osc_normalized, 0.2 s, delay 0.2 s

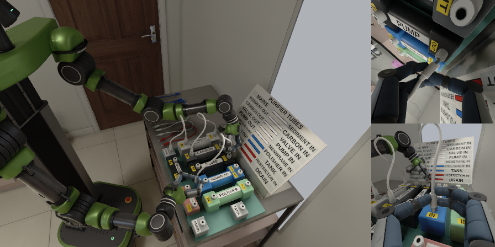R 664 -35 1000, 67 75 2, 74 -66 6, 5, tips 0 -11 126, 12 11 131, -12 12 131. L 800 148 963, 8 -74 -67, 69 52 -49, 0, tips 0 1 122, 12 -15 134, -12 3 124. Base. Camera 696 -499 1757, -13 70 -70, 98 19 1

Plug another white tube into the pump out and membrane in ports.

[0.000, 0.000, 0.000, 0.000, 0.000, 0.000, 1.00, 0.000, 0.000, 0.000, 0.000, 0.000, 0.000, 0.000, 0.000, 0.000, 0.000, 0.000, 0.003, 0.000, 0.000, 0.000, 1.00, 0.000, 0.025, 0.019, 0.000, -0.024, 0.019, 0.000, -0.020, 0.016, 0.000, 0.000, 0.000]
